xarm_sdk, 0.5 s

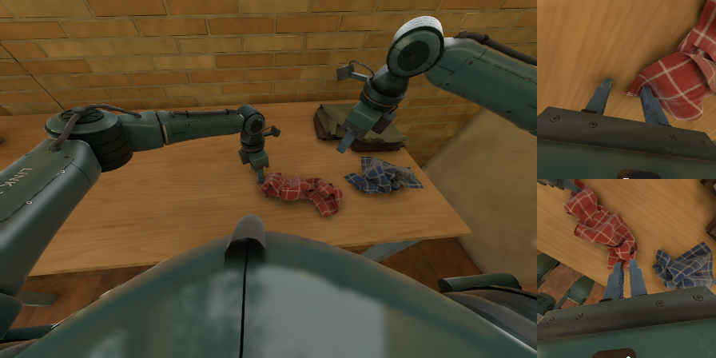R 420 -220 199, 12 12 -99, 71 -70 0, 11. L 503 -4 16, -2 -4 -100, -94 -34 3, 47. Base. Head -5 52. Camera 104 -7 492, 61 -6 -79, -9 -100 0
right.set_servo_cartesian([419.6, -220.4, 198.9, 179.8, -9.7, 45.4])
right.set_gripper_position(84)
left.set_servo_cartesian([502.6, -3.8, 16.0, 178.0, -1.9, -70.2])
left.set_gripper_position(365)
base.move(0.0, 0.0, 0.0)
head.move(-5.1, 52.0)

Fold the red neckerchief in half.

left.set_servo_cartesian([502.6, -3.9, 10.4, 178.0, -1.9, -70.2])
